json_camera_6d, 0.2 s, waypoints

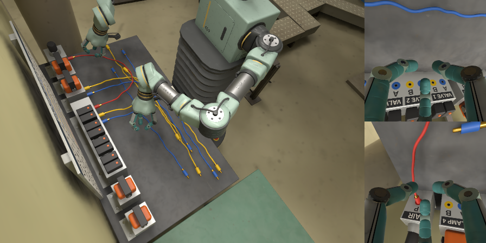R -426 -338 1086, -49 33 80, -12 89 -44, 27, tips 0 -21 147, 19 11 147, -19 11 146. L -169 17 940, -20 75 63, 96 29 -3, 27, tips 0 21 146, 19 -11 147, -19 -11 146. Base. Camera 962, 15 -47 -87
{"right": {"position": [-0.426, -0.338, 1.086], "rotation": [0.861, 0.313, 0.401, -0.117, 0.889, -0.443], "gripper": 0.027, "thumb": [0.000, -0.021, 0.147], "index": [0.019, 0.011, 0.147], "middle": [-0.019, 0.011, 0.146]}, "left": {"position": [-0.169, 0.017, 0.940], "rotation": [0.208, -0.598, 0.774, 0.957, 0.290, -0.033], "gripper": 0.027, "thumb": [0.000, 0.021, 0.146], "index": [0.019, -0.011, 0.147], "middle": [-0.019, -0.011, 0.146]}, "base": [0.000, 0.000, 0.000]}

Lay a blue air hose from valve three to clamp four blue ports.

{"right": {"position": [-0.402, -0.323, 1.086], "rotation": [0.852, 0.433, 0.296, -0.276, 0.850, -0.449], "gripper": 0.027, "thumb": [0.000, -0.022, 0.147], "index": [0.018, 0.010, 0.147], "middle": [-0.019, 0.010, 0.146]}, "left": {"position": [-0.115, 0.065, 0.929], "rotation": [0.050, -0.666, 0.745, 0.990, 0.134, 0.053], "gripper": 0.027, "thumb": [0.000, 0.021, 0.146], "index": [0.018, -0.011, 0.147], "middle": [-0.020, -0.011, 0.147]}, "base": [0.000, 0.000, 0.000]}
